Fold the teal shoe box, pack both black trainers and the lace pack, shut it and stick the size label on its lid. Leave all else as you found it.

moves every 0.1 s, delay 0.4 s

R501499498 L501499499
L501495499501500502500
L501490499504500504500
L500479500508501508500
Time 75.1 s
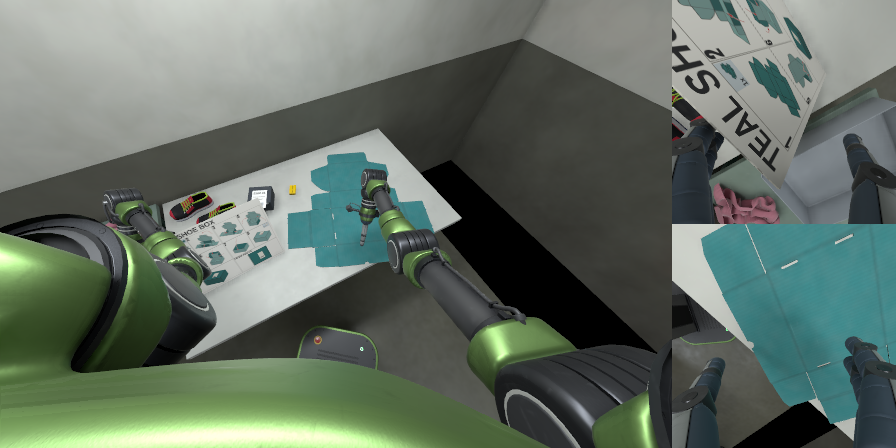C560 R531712368500600500518500598126t500425646i512574647m488574647e547628304 L337697334500600500482500402126t500575645i512426647m488426647e405638294

L500468500512501513500
L501458500514502516500
L502453499515501518500
L503457498513501515500
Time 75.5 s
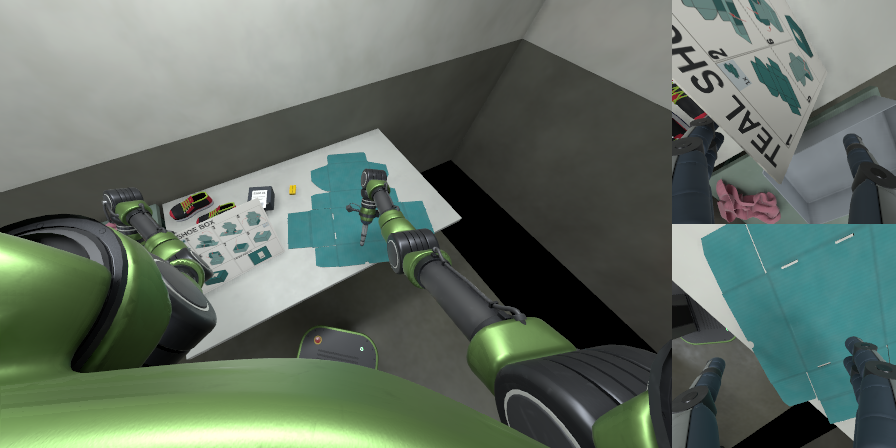C560 R531712368500600500518500598126t500425646i512574647m488574647e547628304 L337696334497600502482502402126t500575645i512426647m488426647e406639293

L502467497510501512500
L501479498506501507500
hold
hold
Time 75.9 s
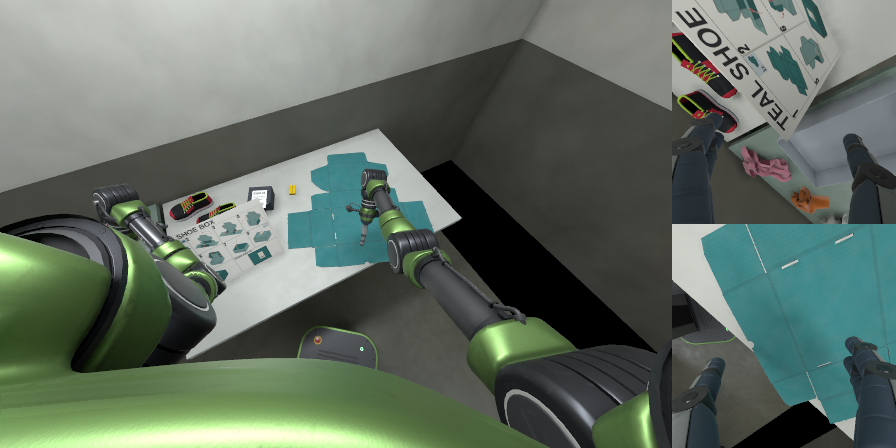C560 R531712368500600500518500598126t500425646i512574647m488574647e547628304 L336682335479596519479514403126t500575645i512426647m488426647e414646287

hold
hold
L502498498
hold
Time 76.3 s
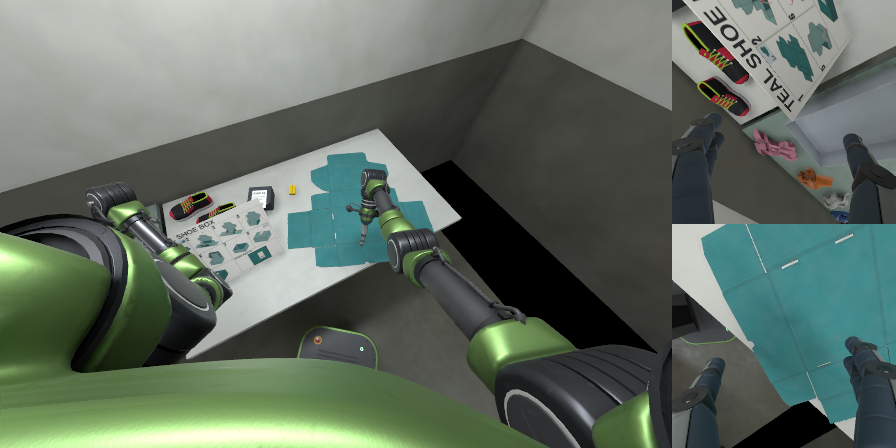C560 R531712368500600500518500598126t500425646i512574647m488574647e547628304 L336675335471592525477519405126t500575645i512426647m488426647e417649283

hold
B502496504
B505489509
B509480516
B513472522
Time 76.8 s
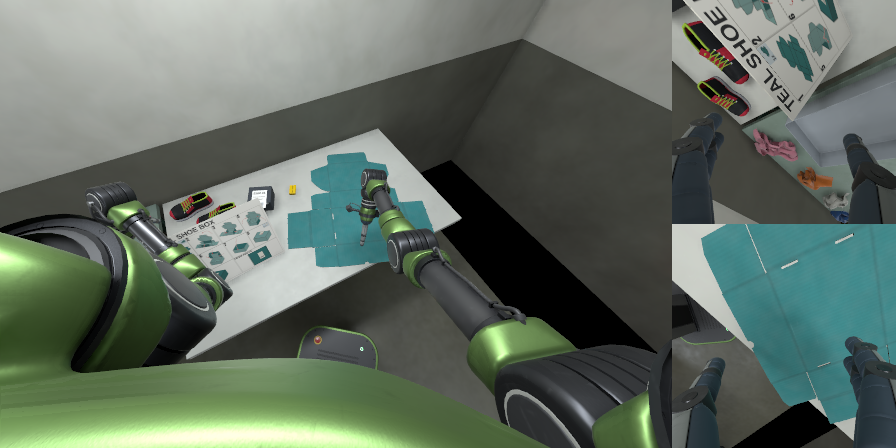C560 R531712368500600500518500598126t500425646i512574647m488574647e547628304 L336675335471592525477519405126t500575645i512426647m488426647e418649283

B517464529
B521458534
B524453539
B526448544
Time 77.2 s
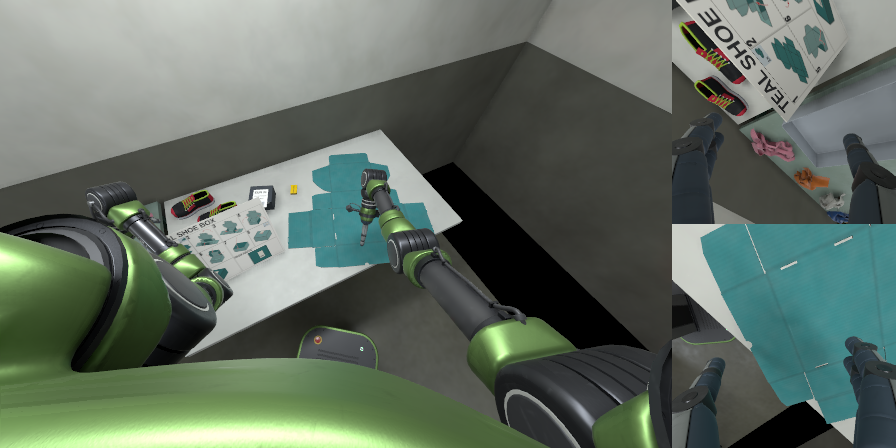C560 R532712368501600500518500598126t500425646i512574647m488574647e549628305 L338675335472593525477519405126t500575645i512426647m488426647e420649284

B528443548
B531439551
B533437553
B534435555
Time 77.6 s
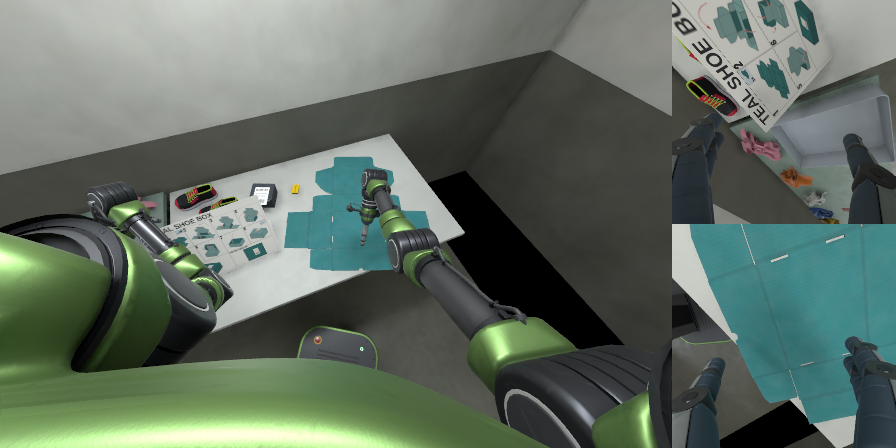C560 R531712369500600500518500598126t500425646i512574647m488574647e547628305 L337674335471592525477519405126t500575645i512426647m488426647e418649284

B534434555
B534434555
B533435554
B532437553
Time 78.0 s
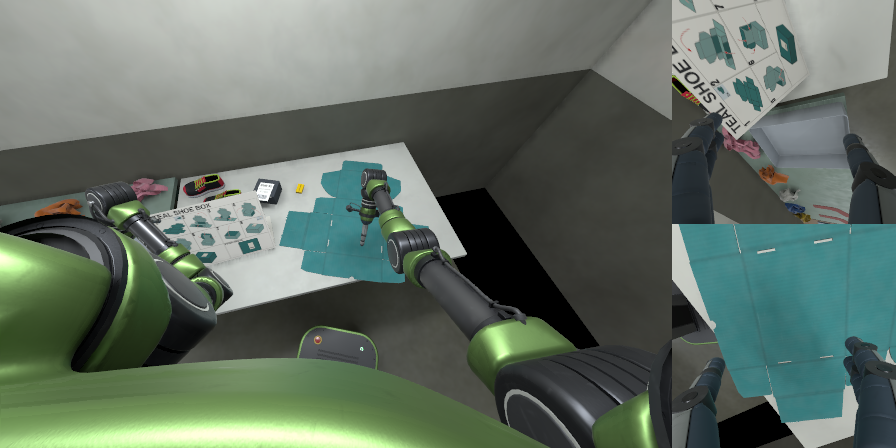C560 R531712369500600500518500598126t500425646i512574647m488574647e548628305 L337675335472592526477519405126t500575645i512426647m488426647e418649284

B530440551
B528444547
B526448543
B523453539
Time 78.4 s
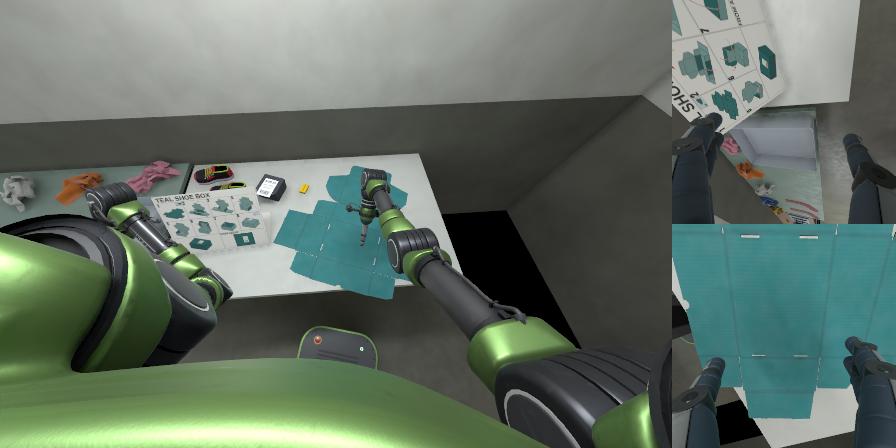C560 R531712368500600500518500598126t500425646i512574647m488574647e546628305 L336675335471592525477519405126t500575645i512426647m488426647e417649283

B520459534
B516466528
B513474522
B509481516
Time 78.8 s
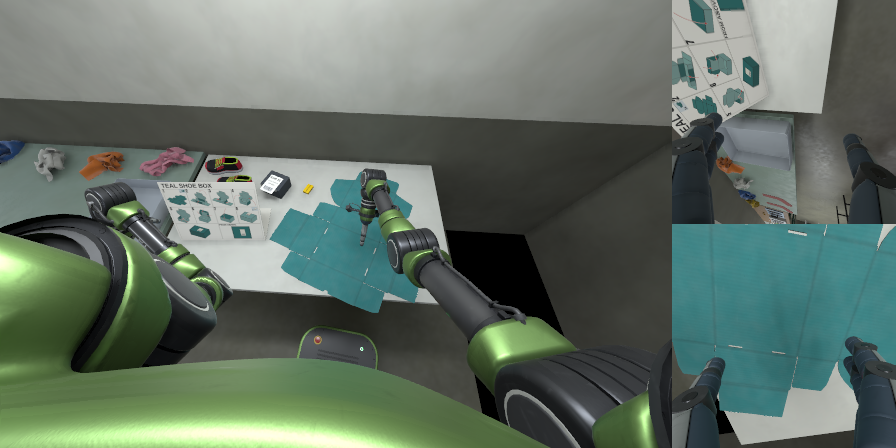C560 R530712368500600500518500598126t500425646i512574647m488574647e546628305 L336675335471592525477519405126t500575645i512426647m488426647e417649283

B505489509
hold
hold
hold
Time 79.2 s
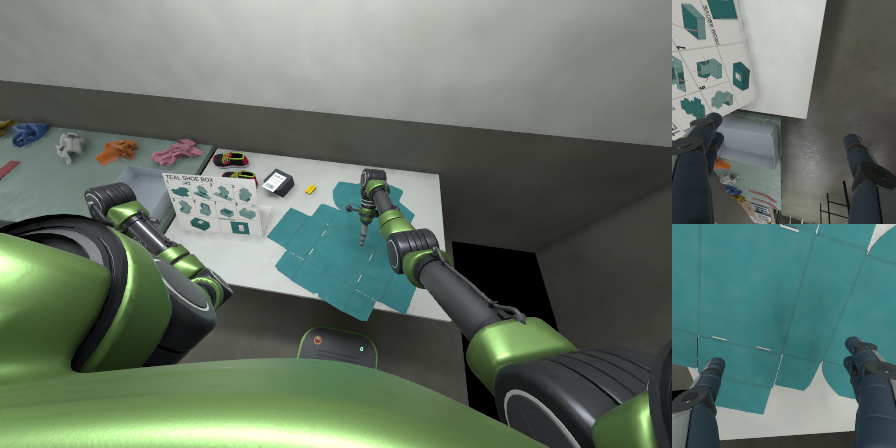C560 R530712368500600500518500598126t500425646i512574647m488574647e546628304 L336674334471592525477519405126t500575645i512426647m488426647e416649283

hold
hold
hold
hold
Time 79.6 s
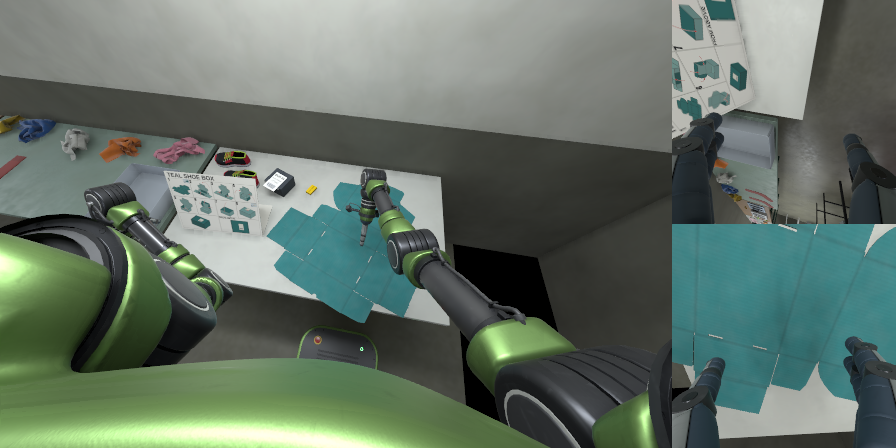C560 R530712368500600500518500598126t500425646i512574647m488574647e546628304 L336675334471592525477519405126t500575645i512426647m488426647e417649283

hold
hold
hold
R500499498
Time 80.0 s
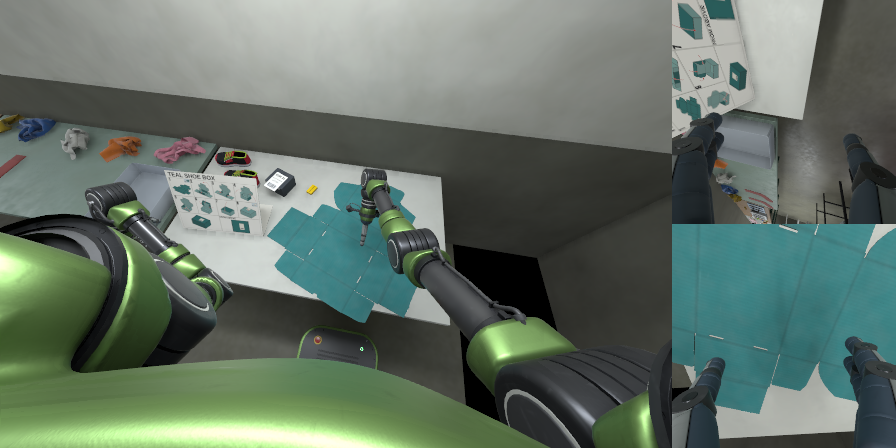C560 R531712368500600500518500598126t500425646i512574647m488574647e547628304 L337675335471592525477519405126t500575645i512426647m488426647e418649283

hold
hold
hold
hold
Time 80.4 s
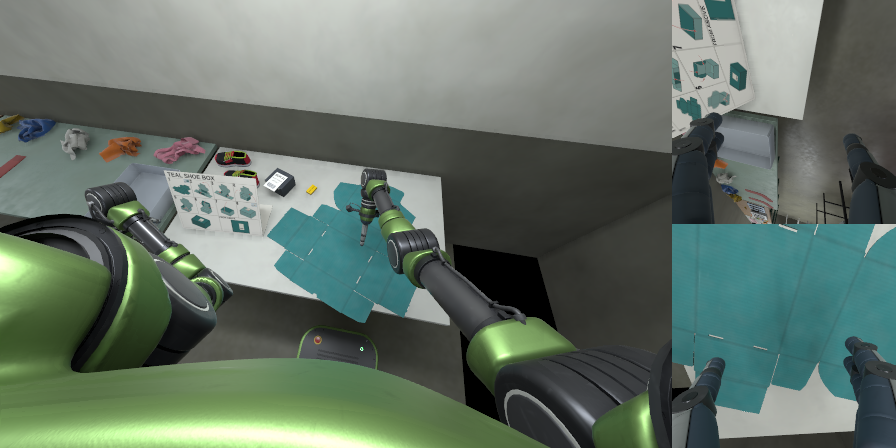C560 R531712368500600500518500598126t500425646i512574647m488574647e547628304 L336675335472592525477519405126t500575645i512426647m488426647e418649283

hold
hold
hold
hold
hold
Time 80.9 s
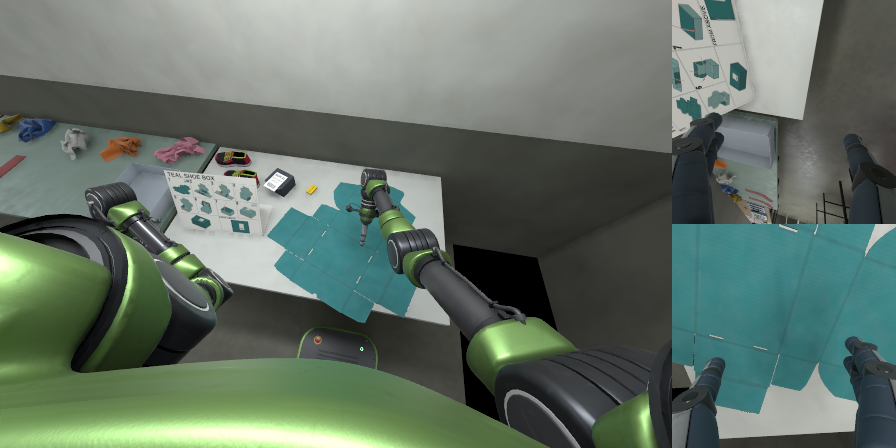C560 R531712368500600500518500598126t500425646i512574647m488574647e547628304 L336675335471592525477519405126t500575645i512426647m488426647e418649283

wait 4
R507501500502505499500t500506500i500494500m500494500 L509500500504499501500t500493500i500507500m500507500
R514503502505511498500t500512500i500488500m500488500 L521502502508498502500t500488500i500512500m500512500
R525506505508520496500i500489500m500489500 L539504504515497504500t500488500i500512500m500512500
R534508507511529494500t500511499i500490499m500490499 L555506507520496504500t500489500i500511500m500511500
R540508507513536493500t500511499i500489499m500489499 L567508509524495503500t500489500i500511500m500511500
R542508506513540494500t500511500i500489500m500489500 L572509510526494501500t500489500i500511500m500511500
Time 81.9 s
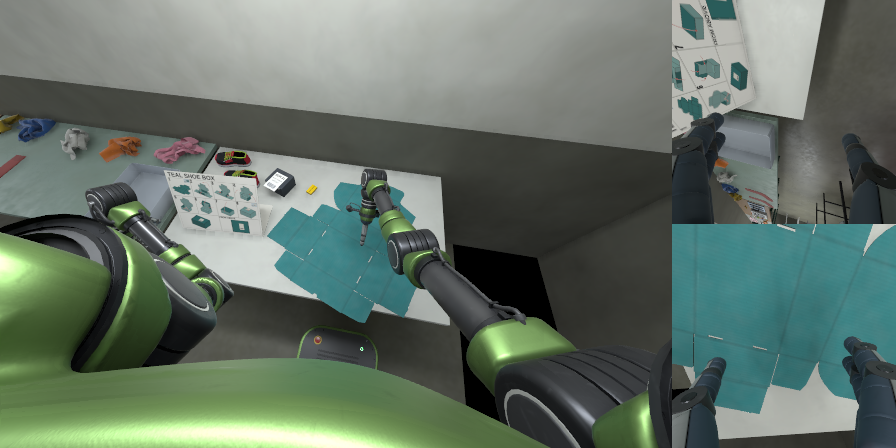C560 R532712369501600501520499598125t500428646i512570647m488570647e548628304 L338675335471592527477521405125t500572646i512430647m488430647e418649283

R541505503512541496500t500512500i500488500m500488500 L574510511526494498500t500489500i500511500m500511500
R539503501511542497500t500513497i500487497m500487497 L573510512525494494500t500489499i500511498m500511498
R537501496510543499500t500512493i500488493m500488493 L573510512523493490500t500489494i500511493m500511493
R536499493510543500500t500512488i500488488m500488488 L573509512521493488500t500489489i500512488m500512488
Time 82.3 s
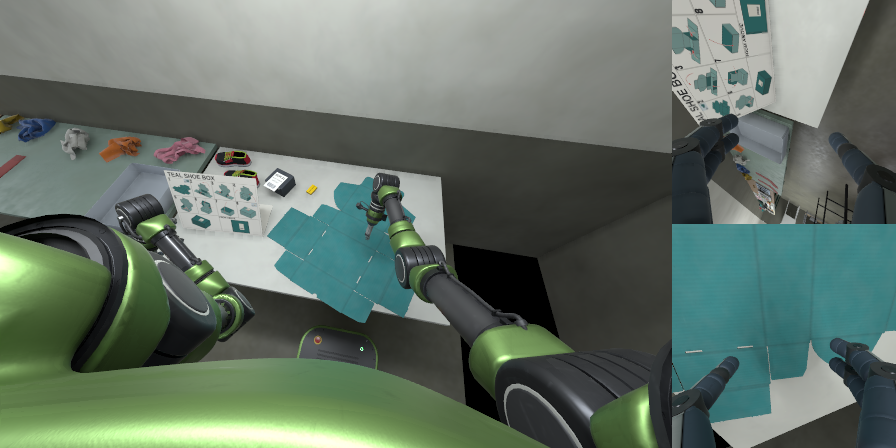C560 R543715372510599512552485584095t500443645i512556646m488556646e552636297 L356677338465582546481541411095t500557646i512445647m488445647e432656273

R533496489509543503500t500507499i500495500m500495500 L573510513519493485500t500494493i500506493m500506493
R531494487508543505500t500502497i500499497m500499497 L572510515518494483500t500495493i500504493m500504493
R527492485508543507500t500504499i500497499m500497499 L569511520516493481500t500498500i500501500m500501500
R524490483507543509500t500512494i500490495m500490495 L567512526514493479500t500493499i500505499m500505499
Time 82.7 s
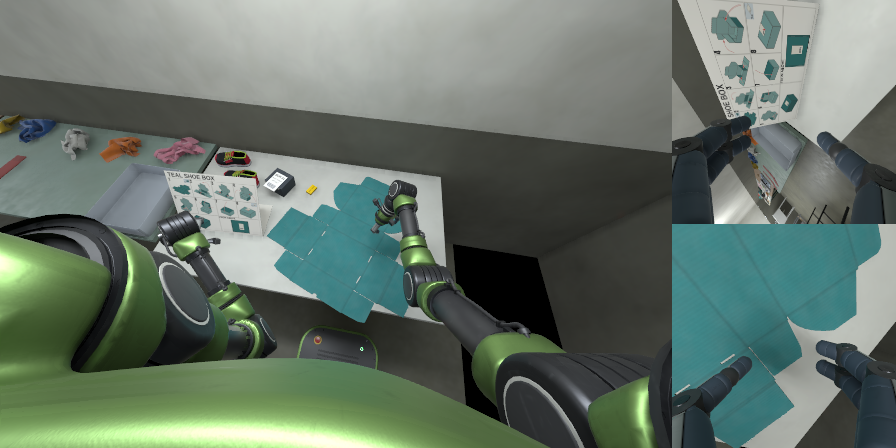C560 R556716372520597516585474546064t500458641i512540642m488540642e558643287 L380680344465568564491566425067t500543643i512459643m488459643e448659256

R520487482507542511500t500501498i500500499m500500499 L563513535512492477500t500498500i500501500m500501500
R518485481507541513500t500505498i500497499m500497499 L559515542510492475500t500495497i500504498m500504498
R515483481507539515500t500494498i500503497m500503497 L555515548508490474500t500493497i500506498m500506498
R512483482506536515500t500501499i500500499m500500499 L553515550506489474500t500492497
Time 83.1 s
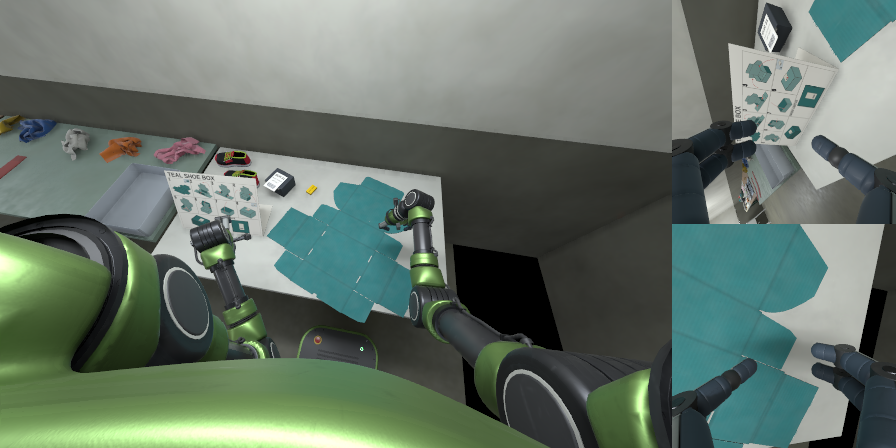C560 R566714369522596514597478496053t500465637i512535638m488535638e561650276 L405684350471560575512580441055t500537636i512465636m488465636e455658244

R508484485505529513500t500505497i500496498m500496498 L552515552503488473500t500504500i500498500m500498500
R505488489504521510500t500497499i500502499m500502499 L552515553500487472500t500507500i500495500m500495500
L551514554497486471500t500507500
R501497497 L551514554494485471500
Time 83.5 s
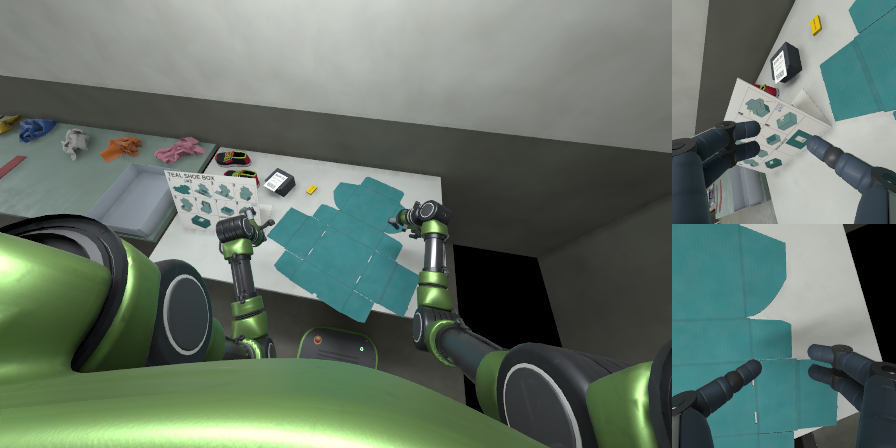C560 R573709362513598513586495449047t500468634i512532635m488532635e563655263 L425689365479558579541579454043t500530634i512470634m488470634e452658245

R500499499500501500500 L551513554490484471500
R500499499 L551513554487483471500
L551513554483482472500
L550512553480481473500
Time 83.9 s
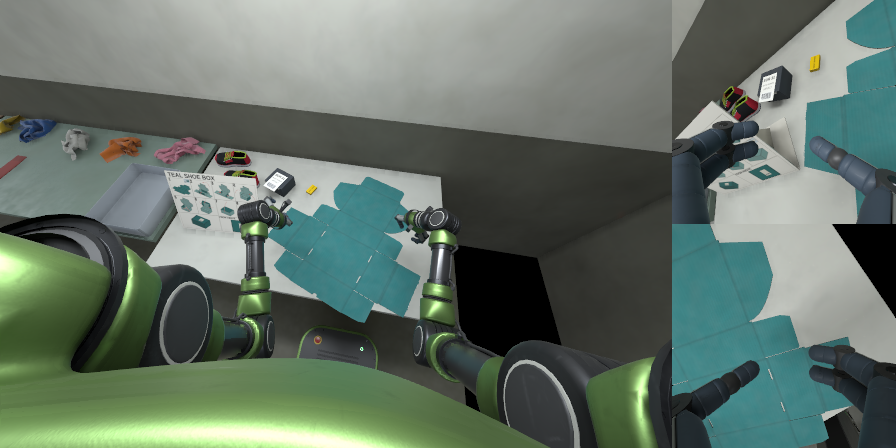C560 R574705359505599515571507430050t500466632i512533634m488533634e562657255 L443694382485564576571560463051t500535633i512467634m488467634e448659259

L546511550477481475500
L541509546476483478500
L532506536479486482500
L523503525484490488500
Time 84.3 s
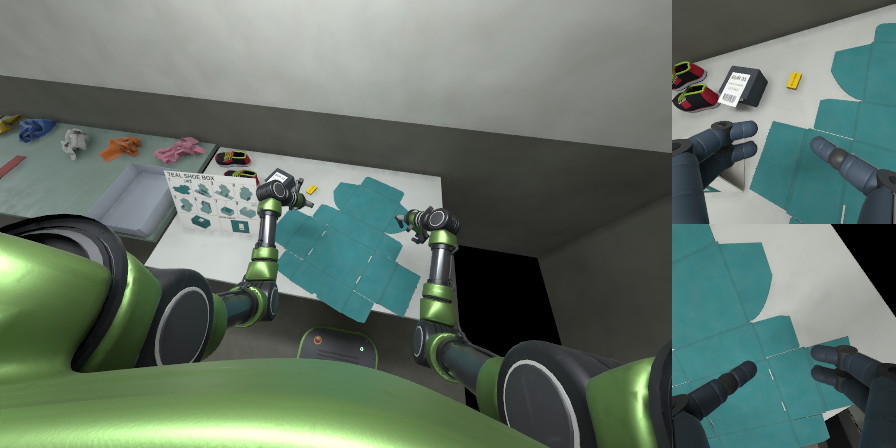C560 R574705359505599515571507430053t500464632i512534634m488534634e562657255 L461700400494579562593527474052t500535633i512466634m488466634e448655280

L512500513491495493500
L505499504496498497500
hold
hold
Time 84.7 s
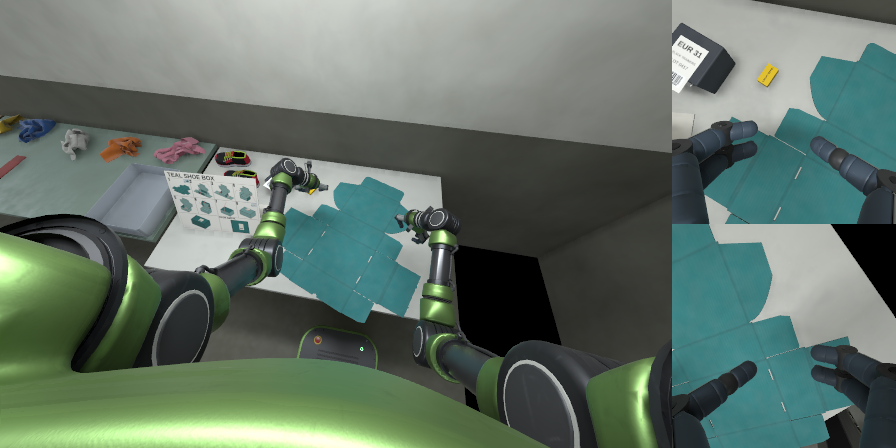C560 R574705359505599514571507430053t500464632i512534634m488534634e562657254 L475704414506592539599498490052t500535633i512466634m488466634e450644306

hold
L500499500
hold
R500501499 L500500499
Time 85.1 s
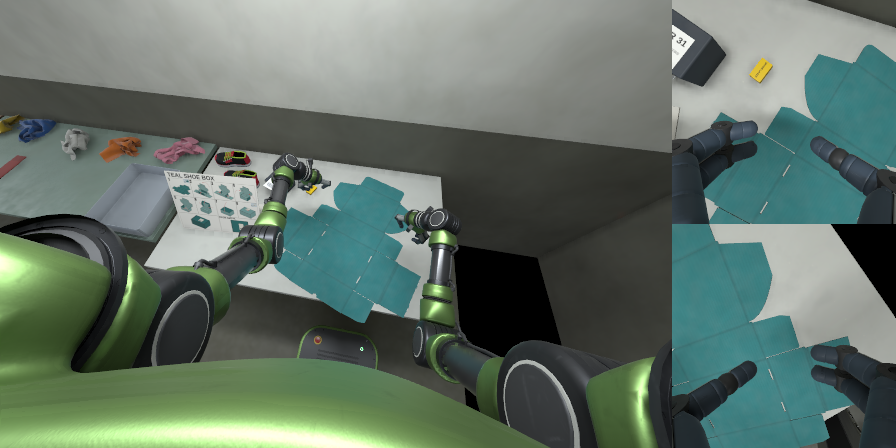C560 R574705359505599515571507430053t500464632i512534634m488534634e562657254 L477704416509594533600493493052t500535633i512466634m488466634e451639313

R500506499e500506501 L500505498e500505502
R500513498e500514501 L500512498e500512502
R500521498e500522501 L500521498e500520503
R500527499e500525501 L500527499e500523503
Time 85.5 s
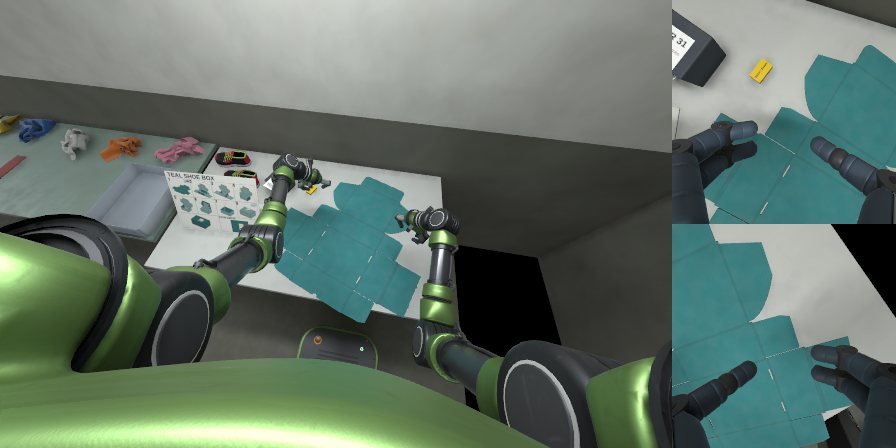C560 R574705359505599514571507430053t500464632i512534634m488534634e562657254 L477704417509594533600493493052t500535633i512466634m488466634e451639313

R500531500e500526502 L500530500e500523504
R500529500e500526502 L500529499e500524503
R500528499e500526501 L500528499e500524503
R500526499e500526501 L500526498e500525502
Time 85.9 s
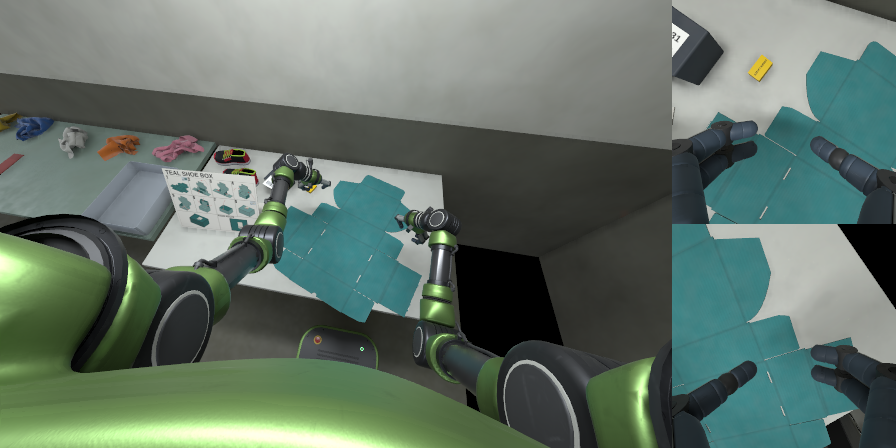C560 R574706359505599515571507430053t500464632i512534634m488534634e562656254 L477705417509594533600493493052t500535633i512466634m488466634e451637314

R500526498e500526501 L500525498e500524502
R500524499e500525501 L500524499e500524502
R500524499e500525502 L500524499e500524502
R500524499e500526502 L500524499e500524503
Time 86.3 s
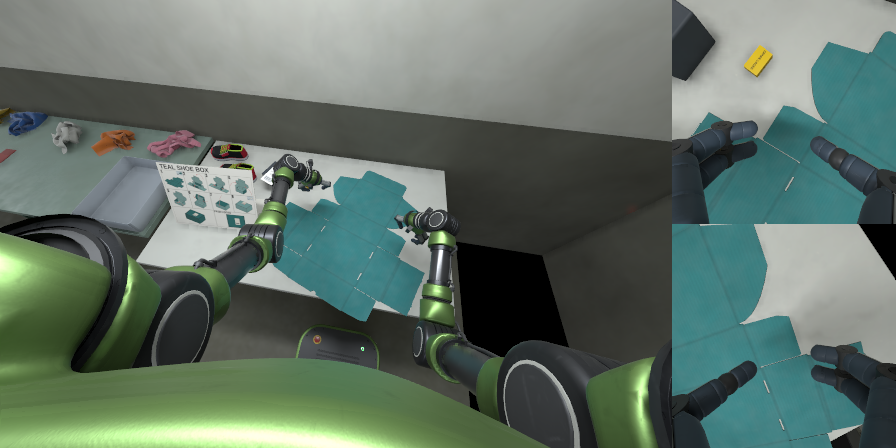C560 R574707359505599515571507430053t500464632i512534634m488534634e562656254 L477706417508594533600493493052t500535633i512466634m488466634e451637314

R500525499e500526501 L500525499e500524502
R500524499e500526501 L500524499e500524502
R500523499e500526502 L500522499e500525502
R500519499e501526502 L500518499e500526501
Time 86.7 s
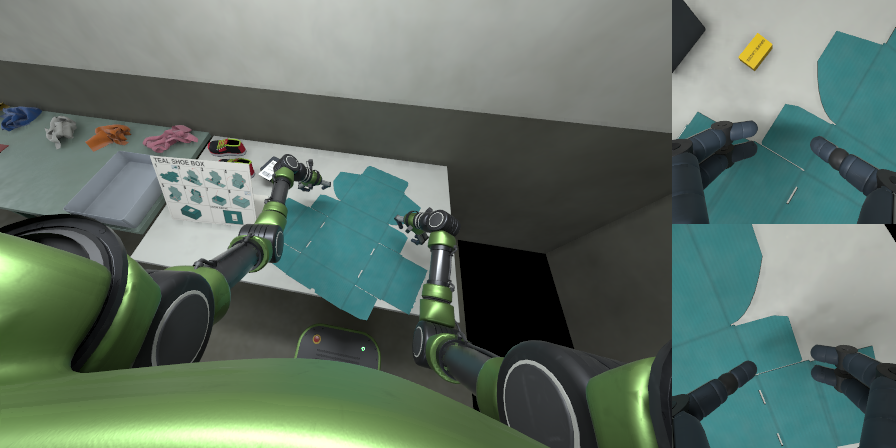C560 R574707359505599515571507430053t500464632i512534634m488534634e562656254 L477706417509594533600493493052t500535633i512466634m488466634e451637314

R500512499e501519502 L500512498e500518501
hold
L500500499
hold
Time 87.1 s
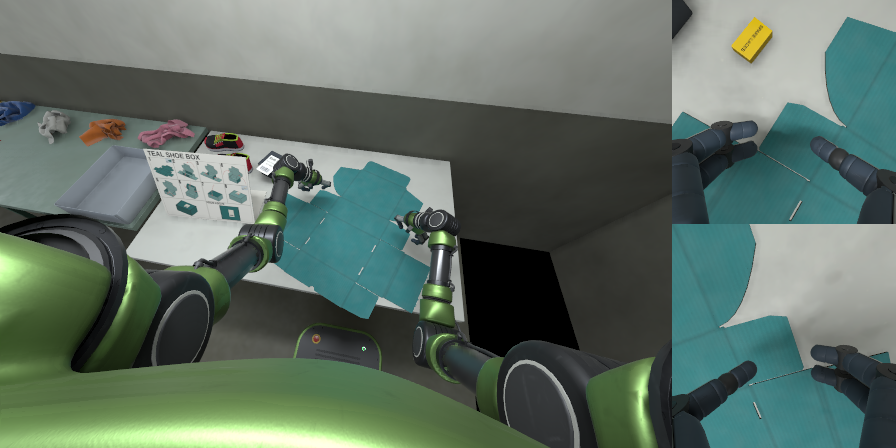C560 R574707359505599515571507430053t500464632i512534634m488534634e562656254 L477705417509594533600493493052t500535633i512466634m488466634e451637314

hold
hold
R499504499 L499504499
R499509498 L499509498
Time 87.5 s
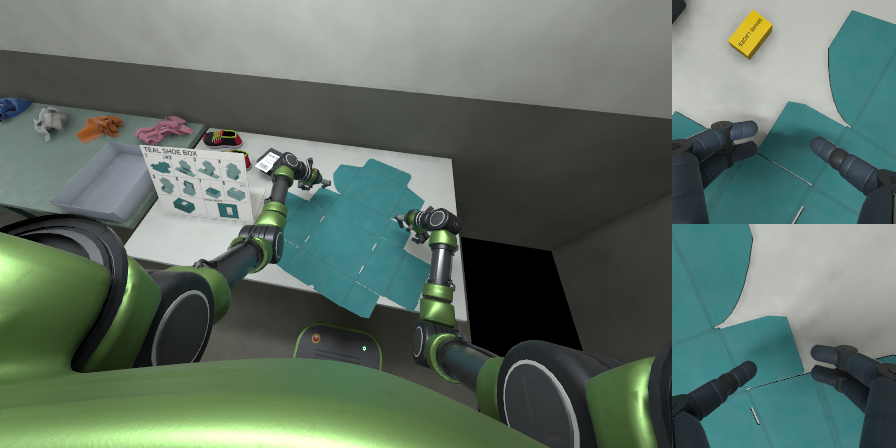C560 R574705359505599515571507430053t500464632i512534634m488534634e562657254 L477704417509594533600493493052t500535633i512466634m488466634e451639313

R498517497 L498516497
R497522497 L498522497
R497524497 L498523497
R497521498 L498521498
R498517499501501501500 L499516498
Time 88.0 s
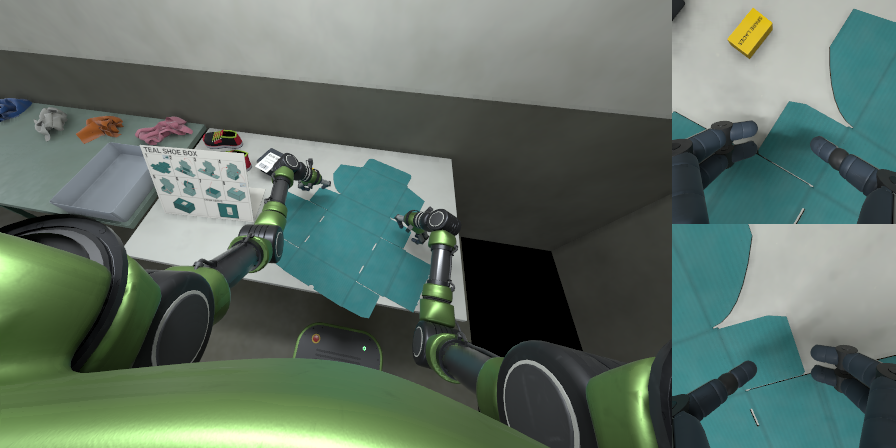C560 R574706359505599515571507430053t500464632i512534634m488534634e562657254 L477705417508594533600493493052t500535633i512466634m488466634e451638314

R498512499 L500512498
R499508499 L501508498
R499505499500500500500 L501505498
hold
